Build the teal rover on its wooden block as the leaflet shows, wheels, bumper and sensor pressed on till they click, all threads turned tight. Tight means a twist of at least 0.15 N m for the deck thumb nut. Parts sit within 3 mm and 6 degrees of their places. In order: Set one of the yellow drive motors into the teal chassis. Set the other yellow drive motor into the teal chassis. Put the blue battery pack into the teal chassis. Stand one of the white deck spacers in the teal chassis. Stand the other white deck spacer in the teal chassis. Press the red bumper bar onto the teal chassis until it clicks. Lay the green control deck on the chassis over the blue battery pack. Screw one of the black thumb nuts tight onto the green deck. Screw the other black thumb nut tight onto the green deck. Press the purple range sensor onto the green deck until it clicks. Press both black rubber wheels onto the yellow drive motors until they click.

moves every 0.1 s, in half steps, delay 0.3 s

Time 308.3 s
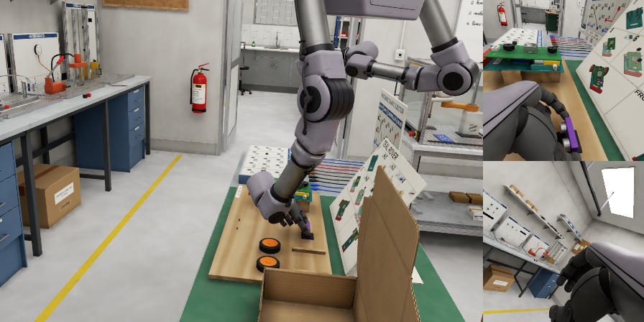C518 R565539648458576549450436558028t515525624i522569625m505568625r489540566l473538559e653526553 L551635522564577494500493400030t515485624i523423626m505456575r489460566l473462560e543533465

Lt501489499i499511498m500500498r500500498l500500498
Lt501480496i498518495m500500497r500500497
Lt502478495i499520494m500500497r500500497l500500497
Lt502477495i498522494m500500497r500500497
Lt503478495m500500497r500500497l500500498
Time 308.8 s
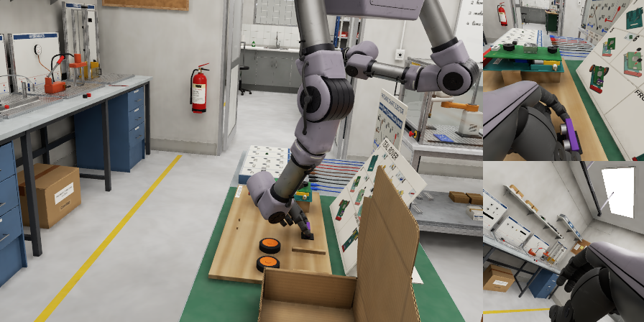C518 R565539648458576549450436558028t515525624i522569625m505568625r489540566l473538559e653526553 L551635522564577494500493400027t515484624i523427626m505456574r489460566l473462559e543533465

Lm500500497r500500497l500500498
Lt504478495m500500497r500500497l500500498
hold
Rt500496501i500505501m500497498 Lm500500497r500499497l500499498
Rt500485502i502517502m500484486
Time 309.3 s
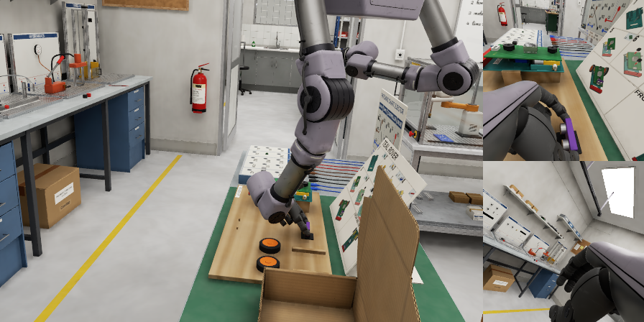C518 R565539648458576549450436558028t515525624i522569625m505568625r489540566l473538559e653526553 L551635522564577494500493400025t513482624i523428626m505456568r489460560l473462555e543533465

Rt500472501i503528501m500476467 Lm500500497l500499498
Rt501469498i503528498m500483462 Lr500498499l500499498
Rt501478497i502518497m500493468
Rm500498485 Lm500499499l500499499
Rt500496499m500499493
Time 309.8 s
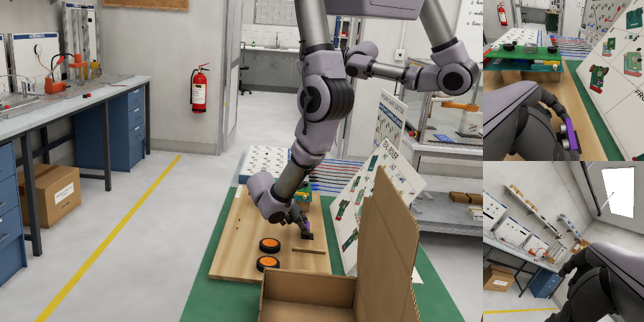C518 R565539648458576549450436558057t515499626i525597627m505544592r489540566l473538559e653526553 L551635522564577494500493400025t514482624i523427626m505456564r488458556l473461552e543533465

Rm500500496
R499502498t500501500i500498500 L500498500
R498510491497496500500t500505501i500495501 L498480501
R497518480497492500500i500495500 L495462504
R498524471494488499500t500506501 L480452523
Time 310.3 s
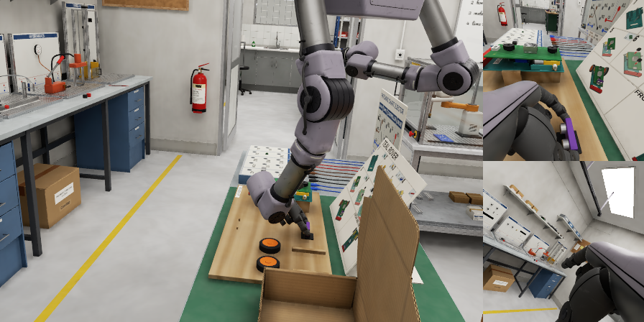C518 R565539648458576549450436558071t515488623i526605625m505543575r489540566l473538559e653526553 L551635522564577494500493400025t514482624i523427626m505455563r488457556l472460551e543533465

R496528468494488499500t500507500i500500499 L458452547t505478495
R494532465493486500500i500497500 L439458571
R493538458493482500500t499505500i499494500 L432466579
R493542455492480499500t499506500 L431468587
R493542455492480499500t500507500i500495500 L432470589
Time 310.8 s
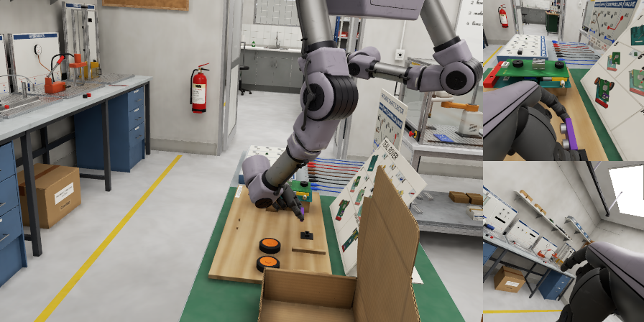C518 R564545642455578543445438556058t516498624i525598626m505543574r489540566l473538559e653525549 L545625529564577494500492400025t514482624i523427626m505455563r488457556l472460551e543532461

R492544453489482498500t500506500i499495500 L435470589
R494544452489480498500t500506500i499495500 L437470593
R492542453490480500500t500505500i500495500 L444470595
R495544454490480500500t500505500i499495500 L449472599
R492544453490480500500t500504500i500495500 L459474601
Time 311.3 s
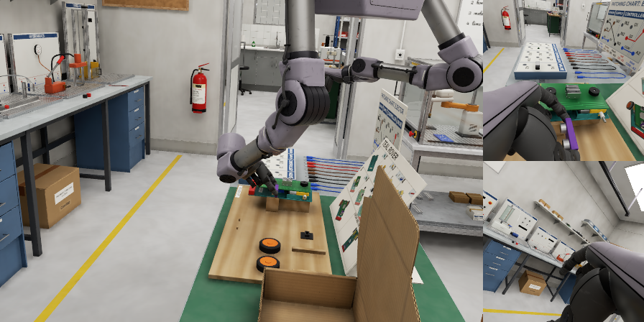C518 R562557628449582527435443550044t515507624i524588626m505543574r489540566l473538559e656522544 L526616553564577494500492400026t515482624i523427626m505455563r488457556l472460551e530539476

R493544455490480497500t500503500i500495500 L472480596500500500500
R493544455489480498500t500503500i500495500 L496498568
R492544453490480500500i500495500 L514518529
R495546451490480500500t500502500i500495500 L518520504500500500500
R494546452489480498500t500503500i500495500
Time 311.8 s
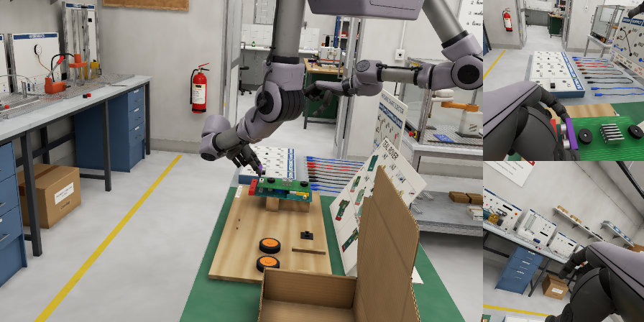C518 R560568616446583512427447543034t515513624i523580626m505543574r489540566l473538559e658521544 L517611577564576494500492400026t515482624i523427626m505455563r488457556l472460551e521541495

R492546453489478498500t500504500i500495500
R491544454492480499500t500504500i500495500 L500500500
R493544455492480499500t500504500i500495500
R492544453489480498500t500504500i500495500
R492544456489480498500t500504500i500495500
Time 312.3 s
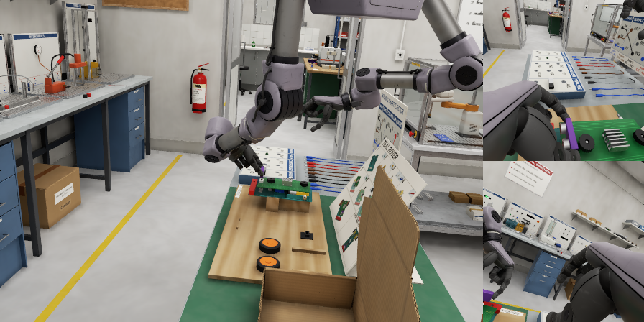C518 R558580603446584496420450533025t515518624i523572626m505543574r489540566l473538559e656522544 L519614578564576494500492400026t515482624i523427626m505455563r488457556l472460551e522541497

R491544454490480500500t500504500i500495500
R492544453492480499500t500504500i500495500
R493542455492482499500t500504500i500495500
R492544453490482497500t500504500i500495500
R492546453490480497500t500504500i500495500
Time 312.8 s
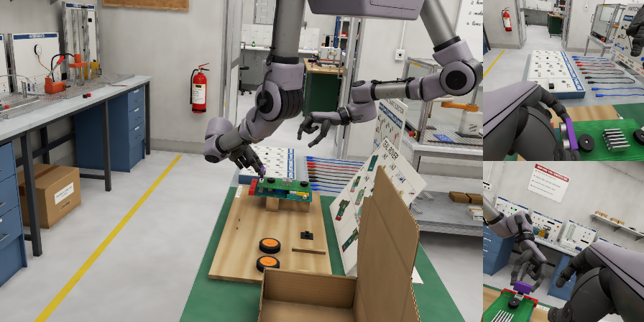C518 R556592590449583480415453523015t515523624i522564626m505543574r489540566l473538559e649526543 L519614578564576494500492400026t515482624i523427626m505455563r488457556l472460551e522541497

R491544454492480499500t500504500i500495500 L500500500
R491544454490480500500t500505500
R491542454490482500500t500505500
R492542456492482499500t500505500
R493542458492484499500t500505500
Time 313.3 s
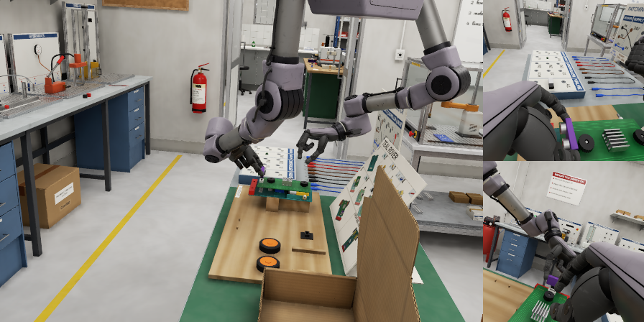C518 R554602578453582466412455513007t515529624i521557626m505543574r489540566l473538559e642530542 L519614578564576494500492400026t515482624i523427626m505455563r488457556l472460551e522541497

R494542465493484498500t500503500i500499500
R495538476496488498500t500505499i499494498
R496534485496492498500t500501500i500499500
R498528491t499501500i500502500
R498524494
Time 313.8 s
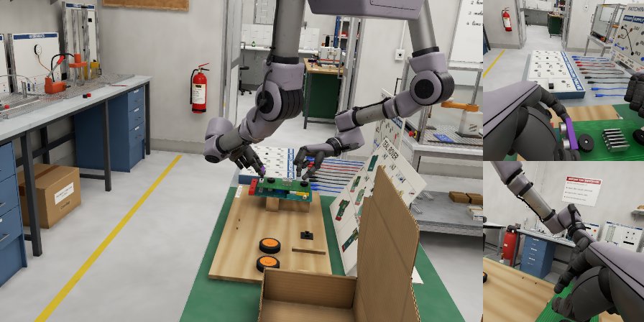C518 R552614567460579454410456502000t515536624i521554625m505543574r489540566l473538559e630535544 L519614578564576494500492400026t515482624i523427626m505455563r488457556l472460551e522541497

R500518497
R502514499
R501508502
Rt500498501
hold
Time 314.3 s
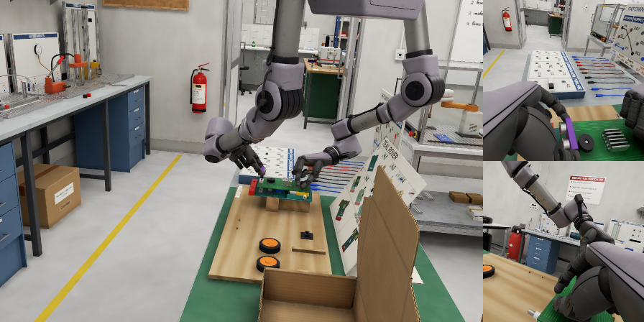C518 R552620565461579452410456501000t515539624i521556625m505543574r489540566l473538559e627536547 L519614578564576494500492400026t515482624i523427626m505455563r488457556l472460551e522541497

Rt499496501
Rt498495501
Rt498494501 L499502498499502498500
L499502498499502496500
Rt497494502 L497502500501502494500
Rt497493502 L500504500501502494500
hold
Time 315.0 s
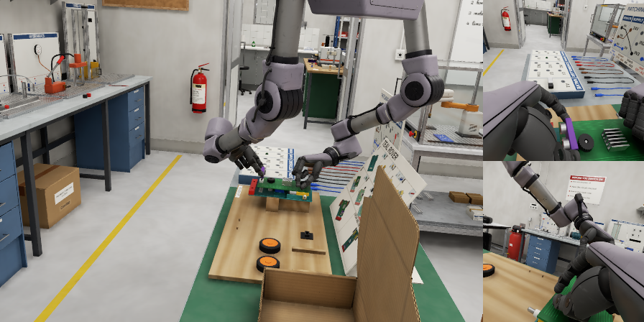C518 R552620565461579452410457501000t516540623i521556625m505543574r489540566l473538559e627536547 L519614578565576493499492400026t515482624i523427626m505455563r488457556l472460551e522541497

L497502500500502497500
Rt496492502 L499502498500502497500
hold
Rt496491502
hold
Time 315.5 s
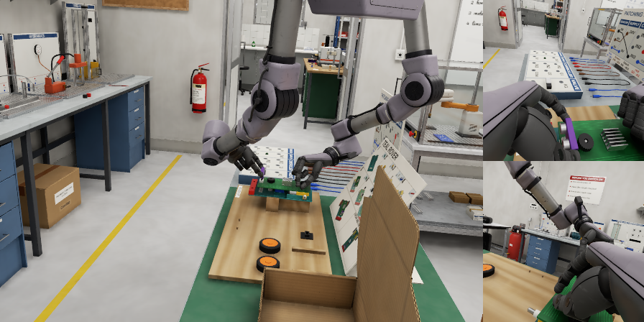C518 R552620565461579452410457501000t516540624i521556625m505543574r489540566l473538559e627536547 L519615578568573493497493400026t515482624i523427626m505455563r488457556l472460551e520541499

hold
Rt496490502 L500504500
L500508500
L500508500
Rt495489502 L500506500
hold
R502506499t495489502
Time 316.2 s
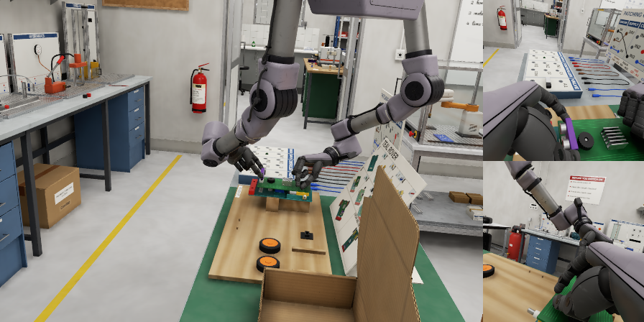C518 R552620565461579452410456501000t516539624i521556625m505543574r489540566l473538559e627536547 L519616578568573492496493400026t515482624i523427626m505455563r488457556l472460551e519541500

hold
Rt495488502 L502504499
L502502499
L502492499
Rt495487502 L502484499
Rt494487502 L500486500
